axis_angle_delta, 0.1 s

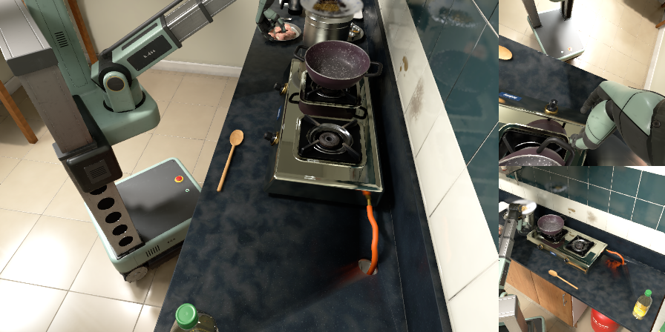R 613 -233 1104, 39 -56 -73, -32 66 -68, 29, tips 15 17 124, 15 78 125, 6 43 74, -10 41 66. Camera -180 -1164 1698, 39 55 -74, 81 -58 0

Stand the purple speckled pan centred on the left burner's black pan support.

position: 0.0 -1.1 -0.3; rotation: 0.59 -0.10 0.80 1.9; gripper: 2.5; thumb: 0.0 0.2 0.0; index: 0.0 -0.4 0.0; middle: 0.0 0.0 0.0; ring: 0.0 -0.1 0.0
